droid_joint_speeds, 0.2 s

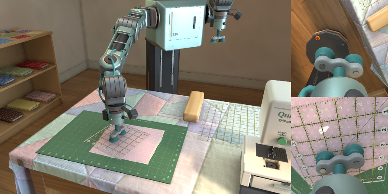R joints 96 30 -14 31 -24 -62 -46, 646 -584 13, 0 0 -100, 59 -81 0, 40. L joints 145 -5 54 98 40 -49 17, 458 -31 248, 0 0 -100, 0 -100 0, 40. Torso joints 578. Camera 1343 -786 510, -82 37 -43, 41 91 -1

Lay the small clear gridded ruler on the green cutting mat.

[0.60, -0.16, -0.39, 0.60, -0.16, 0.08, 0.07, 0.00, 0.00, 0.01, 0.00, 0.01, 0.00, 0.00, 0.00, 0.00, 0.000]
